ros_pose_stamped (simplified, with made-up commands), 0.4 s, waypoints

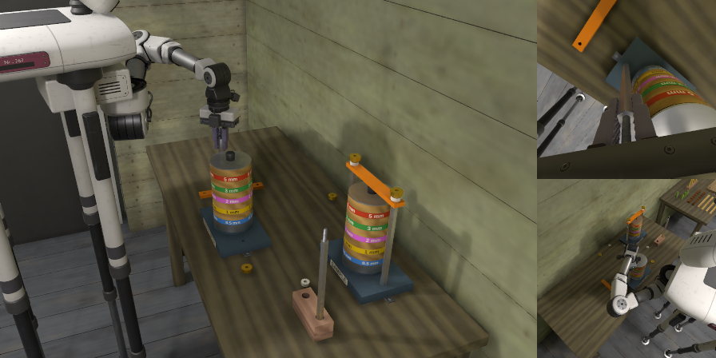R 507 -42 1020, 0 0 -100, 65 -76 0, 16. Base. Camera -88 -1309 1673, 45 75 -49, 85 -52 0
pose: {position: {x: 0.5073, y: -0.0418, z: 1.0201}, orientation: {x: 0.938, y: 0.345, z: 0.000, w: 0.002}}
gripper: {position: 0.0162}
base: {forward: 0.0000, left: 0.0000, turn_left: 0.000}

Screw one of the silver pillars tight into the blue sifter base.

pose: {position: {x: 0.5073, y: -0.0411, z: 1.0201}, orientation: {x: 0.995, y: -0.097, z: 0.002, w: 0.004}}
gripper: {position: 0.0002}
base: {forward: 0.0001, left: 0.0000, turn_left: 0.000}
